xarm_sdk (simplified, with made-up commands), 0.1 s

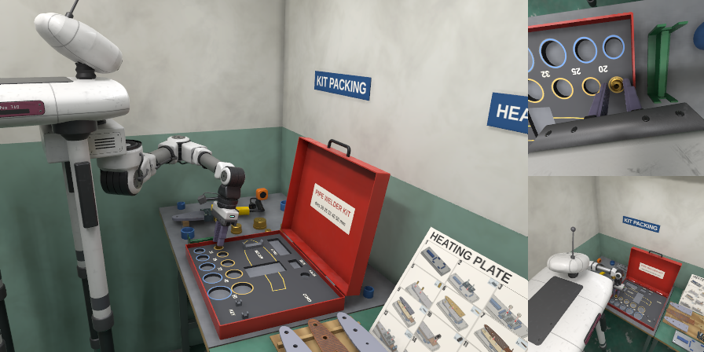R 508 -112 54, -25 1 -97, 4 100 0, 26. Base. Camera -6 -1250 676, 49 82 -30, 86 -51 1
arm.set_servo_cartesian([508.1, -111.6, 53.5, -180.0, -14.4, 177.5])
arm.set_gripper_position(198)
base.move(0.0, 0.0, 0.0)

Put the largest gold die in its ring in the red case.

arm.set_servo_cartesian([508.1, -111.6, 64.5, -180.0, -14.4, 177.5])
base.move(-0.2, -0.2, 0.0)
